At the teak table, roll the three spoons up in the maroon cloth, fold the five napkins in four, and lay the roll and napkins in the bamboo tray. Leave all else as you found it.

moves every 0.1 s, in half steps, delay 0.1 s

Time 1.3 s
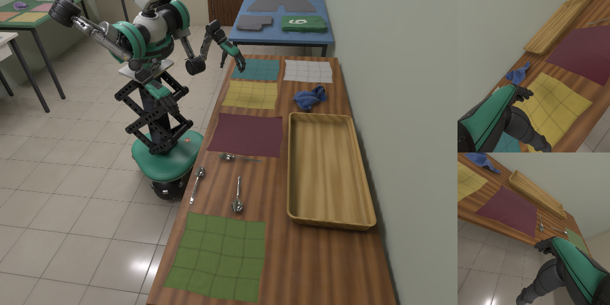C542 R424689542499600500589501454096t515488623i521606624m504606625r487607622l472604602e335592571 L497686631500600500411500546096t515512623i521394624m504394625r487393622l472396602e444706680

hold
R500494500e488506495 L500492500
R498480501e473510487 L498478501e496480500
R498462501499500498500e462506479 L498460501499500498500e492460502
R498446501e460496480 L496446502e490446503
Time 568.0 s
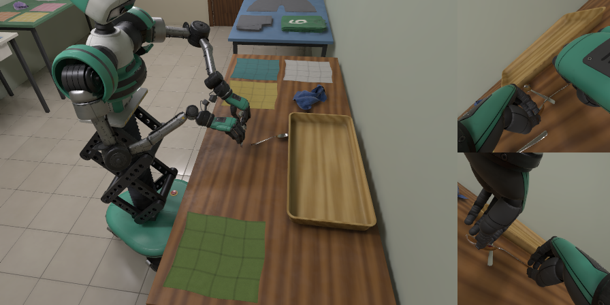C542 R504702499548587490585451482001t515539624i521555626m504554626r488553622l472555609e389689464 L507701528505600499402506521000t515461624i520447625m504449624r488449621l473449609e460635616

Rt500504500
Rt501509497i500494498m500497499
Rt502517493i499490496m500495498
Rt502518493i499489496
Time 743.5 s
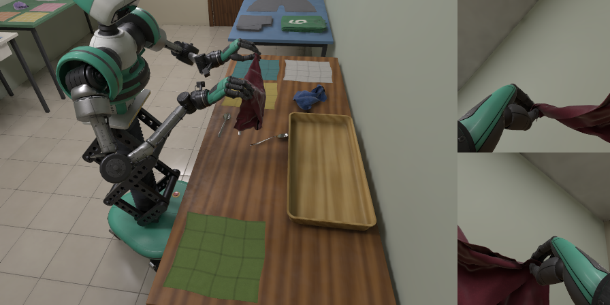C542 R512637480595530492528405485000t515548621i519559626m504557624r487553622l472555609e404671427 L522629537595531492469595502000t518449620i516439626m504452623r487451622l473449610e443661621

R490526515524502494500 L490472489501484502500
R489528517524502494500 L490470489501484502500
R490530519527502495500 L492470489500482500500
R490530519529502494500 L492470489498482501500
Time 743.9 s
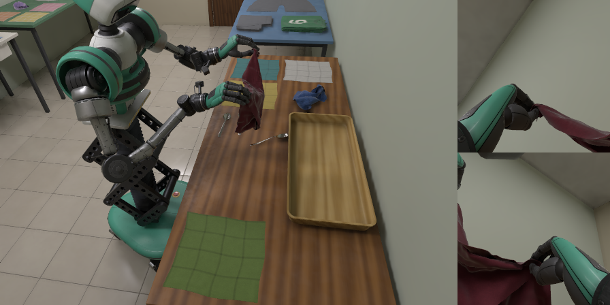C542 R510642483596528495525408469000t515548621i519559626m504557624r487553622l472555609e402676433 L520624535595532502468595500000t518449620i516439626m504452623r487451622l473449610e447663613

R489530517529502494500 L491470487499482503500
R490530519529502494500 L491470487501482502500
R490530519529502494500 L493472486500482500500
R490530519529502494500 L493474486500482500500
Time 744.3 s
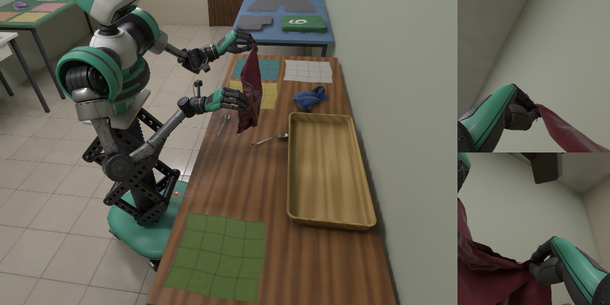C542 R508648487597524499521416451000t515548621i519559626m504557624r487553622l472555609e400681440 L519618533593533514467594495000t518449620i516439626m505452623r487451622l473449610e452664603

R490526519529502494500 L494476485501480502500
R491524518527502495500e497512529 L494478485501482502500
R493522517527502495500 L496482484498482501500
R495520516525502496500 L497486486498484501500
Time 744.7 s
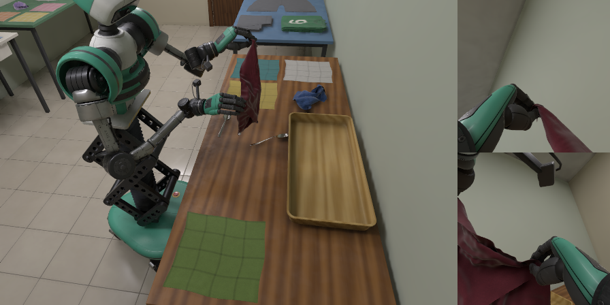C542 R507653490598521502517426435000t515548621i519559626m504557624r487553622l472555609e398684447 L518613531590534526467594491000t518449620i516439626m505452623r487451622l473449610e456662592

R495518516525502496500 L496488484501484502500
R495516516523502497500 L498490483501484502500
R495516516525500496500 L499492480500482500500
R495516516527502495500 L499492476498480501500
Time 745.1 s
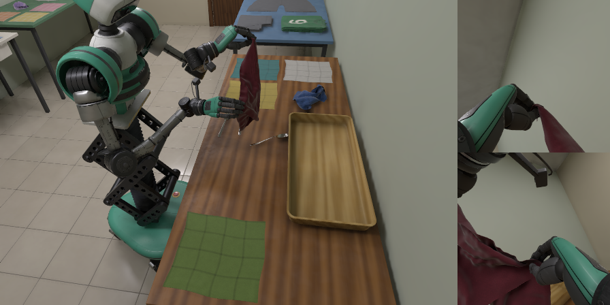C542 R506657494598517504515438423000t515548621i519559626m504557624r487553622l472555609e397686453 L517611528587535536468594487000t518449620i516439626m505452623r487451622l473449610e459660583

R498516517529502494500 L498492474498480501500e511476447
R496516518529502494500 L497492472501480502500
R496516518529502494500 L500492473500480500500
R497516520529502494500 L499492471498478501500
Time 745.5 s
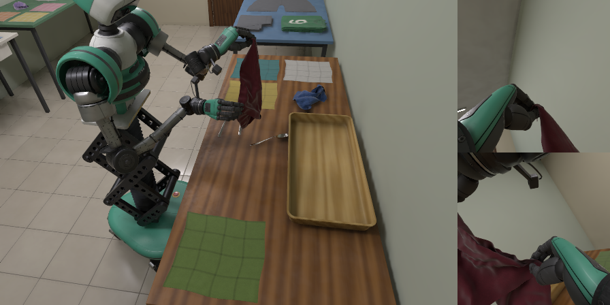C542 R505660497599512506511454412000t515548620i519560626m504557624r487553622l472555609e396688459 L517610523580535548470594482000t518449620i516439626m505452623r487451622l473449610e461656572

R499516519529502494500i501480492 L498492470498478501500e509464448
R498516517529502494500 L498492470499478503500e512454453
R496514518527502495500 L499494471501480502500e505462453
R496512518527502495500m501493497 L500494473498480501500e489478445
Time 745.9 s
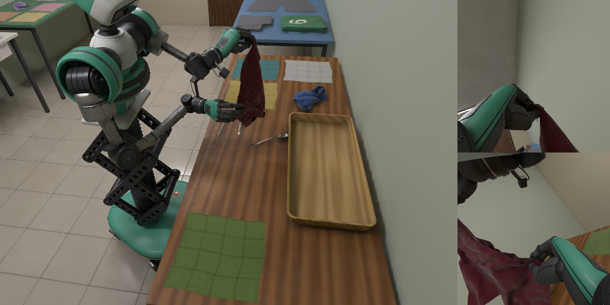C542 R505664501600507507508472404000t516548620i523559626m504557624r487553622l472555609e396689465 L516608518572536560472593477000t518449620i516439626m505452622r487451622l473449610e462649562

R498514517525502496500 L500494473498482501500e479488443
R498512514523502497500l500499500 L500494475498484501500e476490445
R498510514521500496500r500499500 L500496478501486502500e479490450
R498510513519500497500 L499498480501486502500e479490455
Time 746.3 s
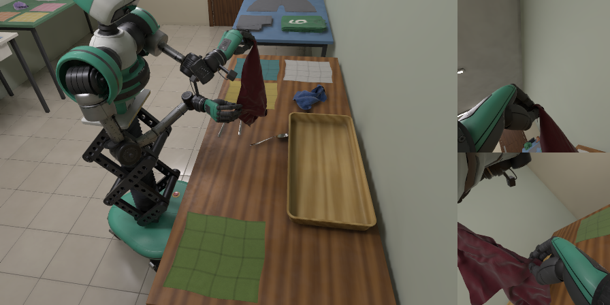C542 R504666504600503506506488401000t516548620i523559626m505557624r487553622l472555610e396689471 L516607513564537568475593473000t518449620i516439626m505452622r487451622l473449610e459646551

R499508512514500497500 L500498482500488500500e481490460
R498504510512502498500 L500496487500490500500e483488468
R499504507508500498500 L499498489500494500500e489492479
R500500504506500499500t503521489 L499498494e494494485
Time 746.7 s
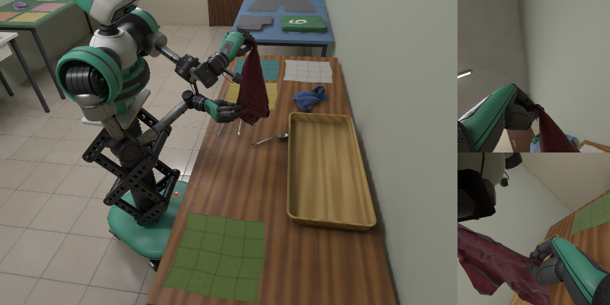C542 R504667506600500506506498400000t516548620i523558626m505557624r487552622l472554609e395689474 L516607510557537573476593471000t518449620i516439626m505452622r487451622l473449610e455644543

Rt502514494i497485495m500495498r500502500l500502500 L501500497500498500500
R500500500t500498501i497494498m500499500r500505500l500505500
Rt499486504i498501500m500504501r500509500l500506499
Rt499483503i498502499l500506500 L498500501
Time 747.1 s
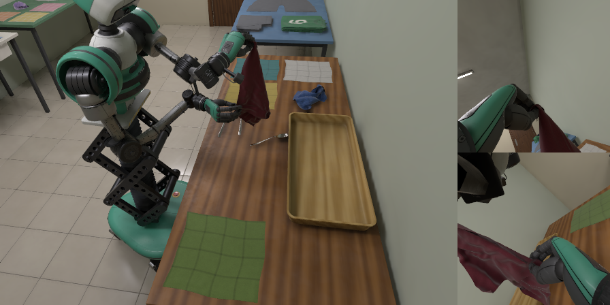C542 R504668506600500506506500400000t515547621i522559626m504557625r487555622l472557609e395689475 L516607509556537574477593471000t518449620i516439626m505452622r487451622l473449610e455643541

Rt500484503m500505501l500505500
Rt500493501m500502500
Rt500499500i500501500
Rt500499500i500503500m500502500r500503500l500503500
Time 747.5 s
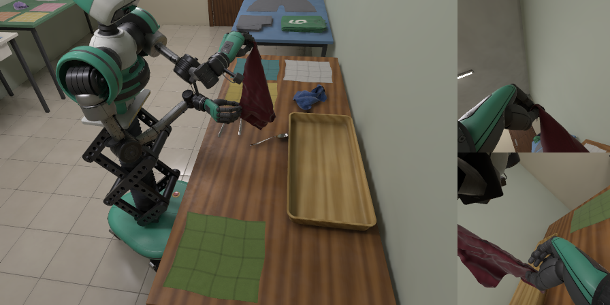C542 R504668506600500506506500400015t515531625i521561625m504562625r487561622l472563609e395689475 L515607509557537573477593471000t518449620i516439626m505452622r487451622l473449610e455643541

Ri500504500m500503500l500504500
Rt500498500i500503500r500503500
hold
Rt500499500r500501500
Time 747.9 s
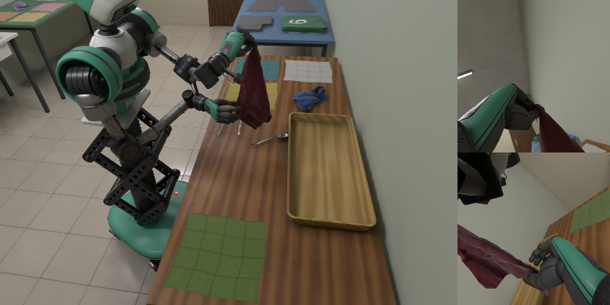C542 R504668506600500506506500400019t515530625i521564625m504564625r487564622l472567609e395689475 L515607509557537573477593471000t518449620i516439626m505452622r487451622l473449610e455643541

R496498500
R492498497t500499500i500501500m500501500r500501500l500501500
R487500496
R481500494
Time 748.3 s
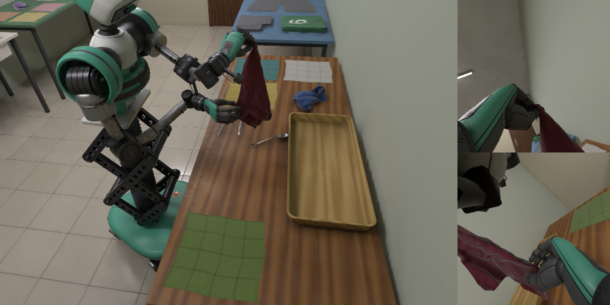C542 R503668506600500506506500400021t515529624i521565625m504565625r487565622l472567609e395689475 L515607509557537573477593471000t518449620i516439626m505452622r487451622l473449610e455643541

R477500494
R476500492t500499500i500501500m500501500r500501500
R477500494e487502484
R479500495l500501500
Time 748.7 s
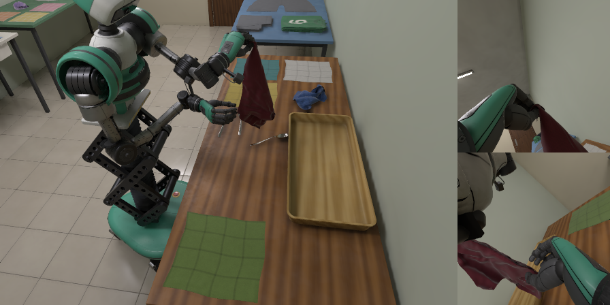C542 R498668505600500506506500400022t515528624i521566625m504566625r487566622l472568609e391690473 L515607509557537573477593471000t518449620i516439626m505452622r487451622l473449610e455643541

R484498495
R489498497
hold
hold
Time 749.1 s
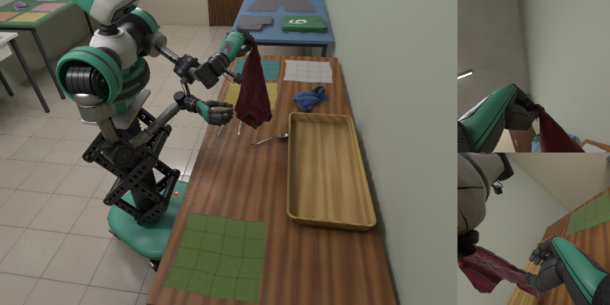C542 R495668504600500506506500400023t515528624i521566625m504566625r487567622l472569609e389690471 L515607509557537573477593471000t518449620i516439626m505452622r487451622l473449610e455643541

R500500500
hold
hold
hold
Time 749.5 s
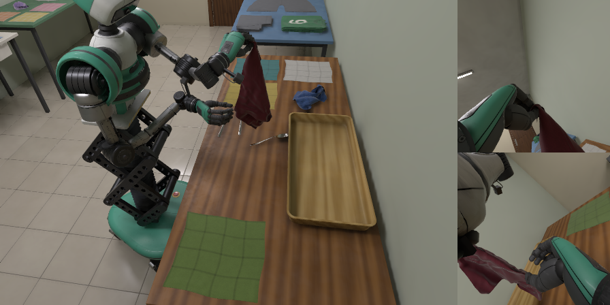C542 R495668504600500506506500400023t515528624i521566625m504566625r487567622l472569609e389690471 L515607509557537573477593471000t518449620i516439626m505452622r487451622l473449610e455643541

hold
hold
hold
hold
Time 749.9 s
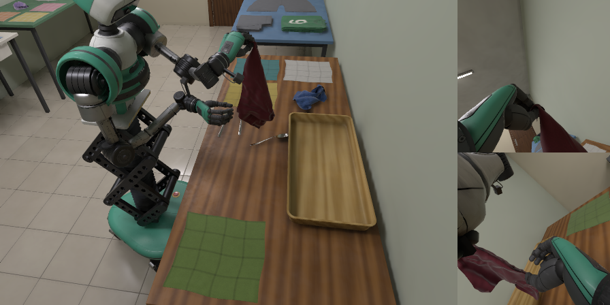C542 R495668504600500506506500400023t515528624i521566625m504566625r487567622l472569609e389690471 L515607509557537573477593471000t518449620i516439626m505452622r487451622l473449610e455643541

hold
hold
hold
hold
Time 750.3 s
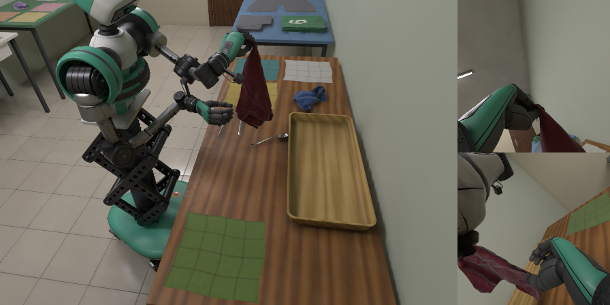C542 R495668504600500506506500400023t515528624i521566625m504566625r487567622l472569609e389690471 L515607509557537573477593471000t518449620i516439626m505452622r487451622l473449610e455643541

hold
hold
hold
hold
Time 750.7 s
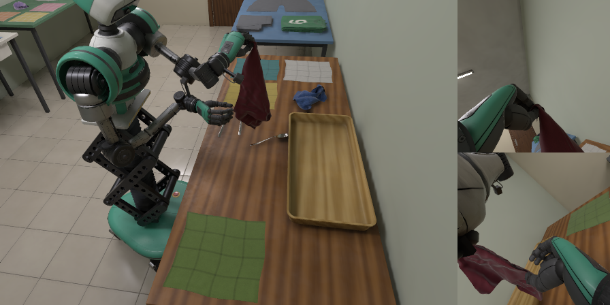C542 R495668504600500506506500400023t515528624i521566625m504566625r487567622l472569609e389690471 L515607509557537573477593471000t518449620i516439626m505452622r487451622l473449610e455643541

R487506496500498500500t500498500i500501500m500501500r500501500l500501500 L500504504499508498500e507510517
R474510493501494502500t500497500i500502500m500502500r500502500l500502500 L501510506499516498500e516518535
R467514493499492503500i500502500 L500514509500520500500e521520545
R469512492499492503500i500502500m500502500r500502500l500502500 L500514509500520500500e521518548
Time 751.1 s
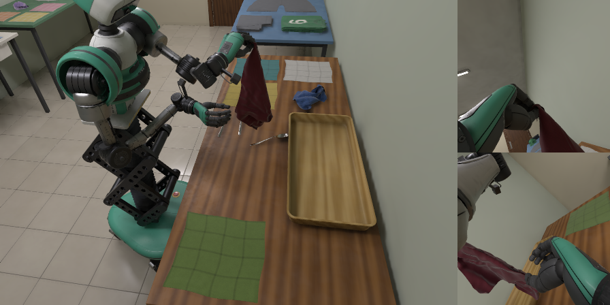C542 R492669503600501508508500400026t514526624i521567625m504567625r487568622l472570609e387690468 L516608510562537569475593472000t518449620i516439626m505452622r487451622l473449610e456644544

R469512489499492503500t501499500i500502500m500502500r500502500l500502500 L501514511500520500500e521512548
R469512489499492503500t501498500i500502500m500503500r500503500l501503500 L503514510500522500500e519510549
R469514492499492503500i500502500 L501514511500522500500e520506551
R467514493500492504500t500498500i500502500m500502500l500502500 L501514511498520501500e519502549
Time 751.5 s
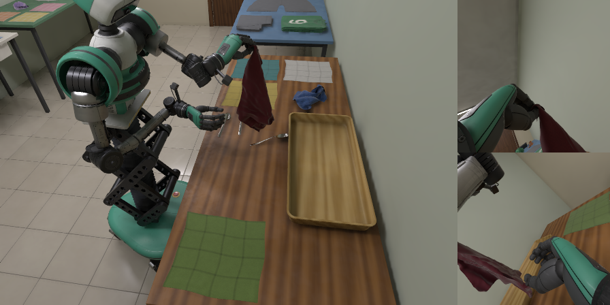C542 R486671501599503514514500401031t515524624i521570625m504570625r487571622l472572609e380690462 L517611511571537559471593476000t518449620i516439626m505452622r487451622l473449610e460647554

R469512492500492504500t500498500i500502500r500501500 L501514511498520501500e519498549
R471512492499494503500l500501500 L502498508500520500500e519490544
R481508494500496500500 L503420505505512493500e527454522
L501332502509504486500e533410494
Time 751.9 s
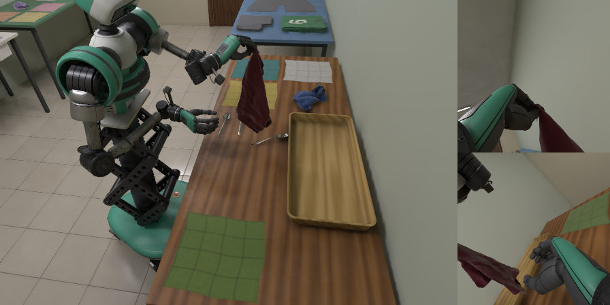C542 R480674500598505519519500402034t515522624i521572625m504572625r487572622l472574609e375688455 L517612513579537549468593481000t518449620i516439626m505452622r487451622l473449610e464647564

L498310501508500485500e530392484
L497384499506500490500
L498502501500500500500
L503640501493500513500e484574517
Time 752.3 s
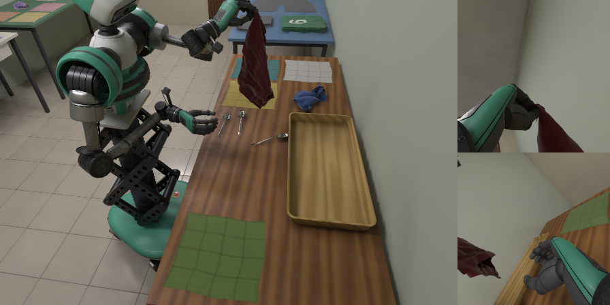C542 R479674500598505520520500402034t515522624i521572625m504572625r487572622l473574609e374688454 L517583513582528550476596485000t518449620i516439626m505452622r487451622l473449610e469630562

L503696501490500516500e476600524
L500638500493500513500
L497548499496498505500
L498498496498492501500e493502481
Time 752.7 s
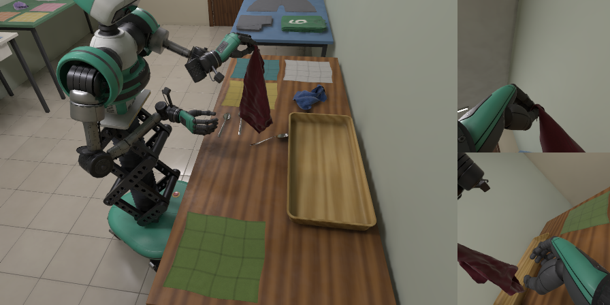C542 R480675500598505520520500402034t515522624i521572625m504572625r487572622l473574609e374688454 L517612513579537548468593481000t518449620i516439626m505452622r487451622l473449610e466645566

L497492495500486500500e489502470
L499490494501484502500e486504464
L499492494501484502500e485504463
L499492494500484500500e483504464
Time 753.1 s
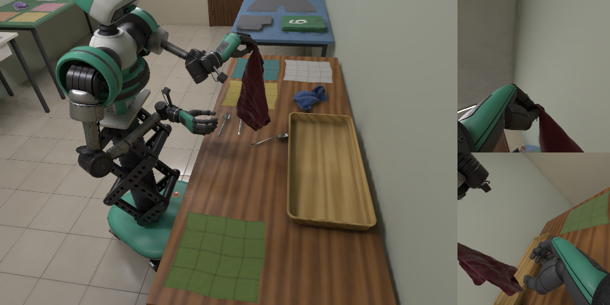C542 R479674500598505519519500402034t515522624i521572625m504572625r487572622l473574609e374687454 L517611512574538555470593478000t518449620i516439626m505452622r487451622l473449610e464645560

L497492495500484500500e484502465
L497490495500484500500e484500465
L497490495500484500500e484498465
R500498500 L500490496502484499500e482496466
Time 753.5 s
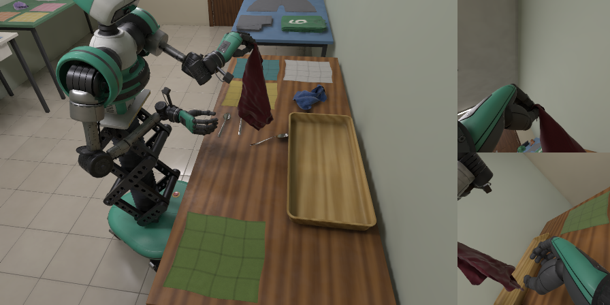C542 R479674500598505519519500402034t515522624i521572625m504572625r487572622l473574609e374688454 L516609511568538563472593474000t518449620i516439626m505452622r487451622l473449610e461646553

L500492496502484499500e483496468
L499492494500486500500e483494468
L497494495500488500500e485494472
hold
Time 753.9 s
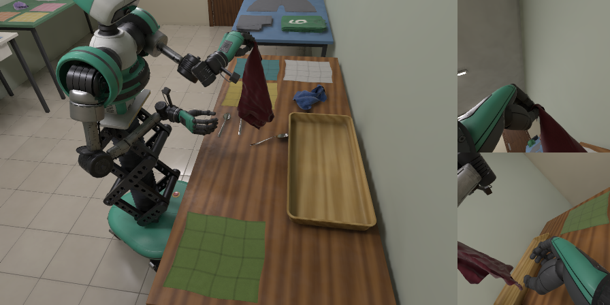C542 R479674500598505519519500402034t515522624i521572625m504572625r487572622l473574609e374688454 L516607511561538570475593472000t518449620i516439626m505452622r487451622l473449610e457645546

hold
hold
hold
hold
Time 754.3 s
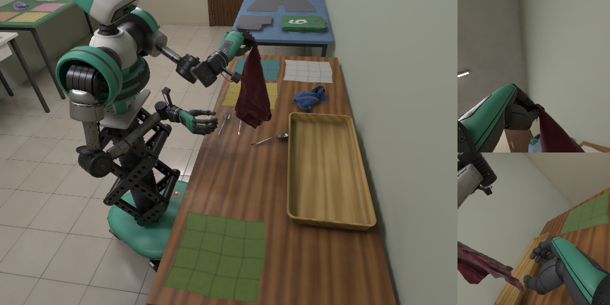C542 R479674500598505519519500402034t515522624i521572625m504572625r487572622l473574609e374687454 L516607510559537571476593472000t518449620i516439626m505452622r487451622l473449610e456644544

hold
hold
hold
hold
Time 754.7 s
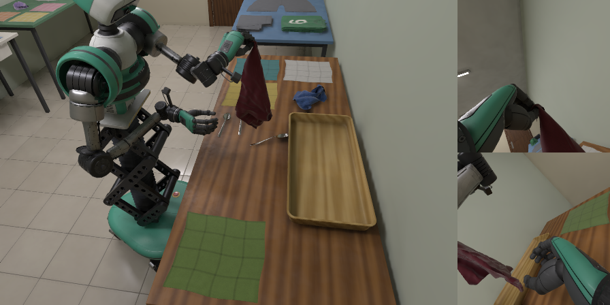C542 R479674500598505519519500402034t515522624i521572625m504572625r487572622l473574609e374687454 L516607510560537571476593472000t518449620i516439626m505452622r487451622l473449610e456644544

hold
hold
hold
hold
